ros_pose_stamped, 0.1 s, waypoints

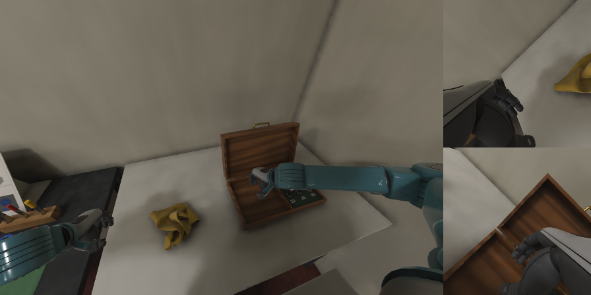R 418 -269 928, 0 0 -100, 100 0 0, 44, tips 15 18 124, 24 76 125, 7 77 125. L 417 271 928, 0 0 -100, -100 0 0, 43, tips 15 -18 124, 24 -76 125, 7 -76 125. Base. Camera 128 -25 1440, 73 -23 -64, -31 -95 0
right_pose: {position: {x: 0.4185, y: -0.2690, z: 0.9284}, orientation: {x: 0.706, y: 0.708, z: 0.002, w: 0.001}}
right_gripper: {position: 0.0437}
right_thumb: {thumb_x: 0.0154, thumb_y: 0.0177, thumb_z: 0.1240}
right_index: {index_x: 0.0237, index_y: 0.0761, index_z: 0.1249}
right_middle: {middle_x: 0.0069, middle_y: 0.0767, middle_z: 0.1254}
left_pose: {position: {x: 0.4175, y: 0.2713, z: 0.9284}, orientation: {x: -0.708, y: 0.707, z: 0.003, w: 0.000}}
left_gripper: {position: 0.0433}
left_thumb: {thumb_x: 0.0152, thumb_y: -0.0178, thumb_z: 0.1243}
left_index: {index_x: 0.0239, index_y: -0.0762, index_z: 0.1254}
left_middle: {middle_x: 0.0066, middle_y: -0.0761, middle_z: 0.1253}
base: {forward: 0.0000, left: 0.0000, turn_left: 0.000}

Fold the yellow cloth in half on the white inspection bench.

right_pose: {position: {x: 0.4182, y: -0.2691, z: 0.9287}, orientation: {x: 0.706, y: 0.708, z: 0.002, w: 0.001}}
right_gripper: {position: 0.0429}
right_thumb: {thumb_x: 0.0155, thumb_y: 0.0178, thumb_z: 0.1239}
right_index: {index_x: 0.0237, index_y: 0.0762, index_z: 0.1249}
right_middle: {middle_x: 0.0069, middle_y: 0.0768, middle_z: 0.1254}
left_pose: {position: {x: 0.4171, y: 0.2705, z: 0.9284}, orientation: {x: -0.710, y: 0.704, z: 0.001, w: -0.001}}
left_thumb: {thumb_x: 0.0153, thumb_y: -0.0181, thumb_z: 0.1243}
left_index: {index_x: 0.0238, index_y: -0.0757, index_z: 0.1254}
left_middle: {middle_x: 0.0069, middle_y: -0.0754, middle_z: 0.1253}
base: {forward: 0.0504, left: 0.0765, turn_left: -0.002}
